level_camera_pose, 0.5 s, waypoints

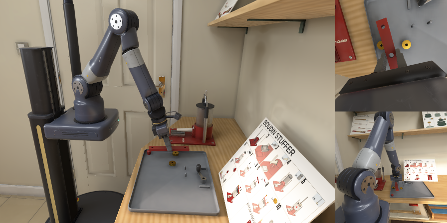R 15 477 875, 32 95 1, 6 -1 -100, 28. Base. Camera 546, 1 33 94, 100 -2 0
R504619469532595501506499400028 B500500500

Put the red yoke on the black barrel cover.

R516592483521597514557499418000
